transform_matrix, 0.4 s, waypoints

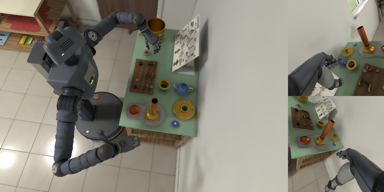R 399 -376 267, 0 0 -100, 79 61 0, 96, tips 15 -12 123, 21 106 124, 4 106 125, -13 107 122, -28 104 102. L 480 255 320, 15 -12 -98, -79 58 -19, 45, tips 15 -17 124, 21 -77 125, 4 -77 125, -12 -78 122, -27 -80 109. Base. Camera 499 -528 1313, -3 40 -92, 99 11 1
right matrix: -0.614 0.789 0.000 0.399 0.789 0.614 0.000 -0.376 0.000 0.000 -1.000 0.267; gripper: 0.096; thumb: 0.015 -0.012 0.123; index: 0.021 0.106 0.124; middle: 0.004 0.106 0.125; ring: -0.013 0.107 0.122; little: -0.028 0.104 0.102
left matrix: -0.591 -0.793 0.146 0.480 -0.806 0.578 -0.124 0.255 0.014 -0.191 -0.981 0.320; gripper: 0.045; thumb: 0.015 -0.017 0.124; index: 0.021 -0.077 0.125; middle: 0.004 -0.077 0.125; ring: -0.012 -0.078 0.122; little: -0.027 -0.080 0.109
base: 0.000 0.000 0.000

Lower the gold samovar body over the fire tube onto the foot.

right matrix: -0.614 0.789 0.000 0.399 0.789 0.614 -0.001 -0.376 -0.001 0.000 -1.000 0.267
left matrix: -0.567 -0.795 0.215 0.458 -0.823 0.544 -0.161 0.403 0.011 -0.269 -0.963 0.316; gripper: 0.046; thumb: 0.015 -0.016 0.124
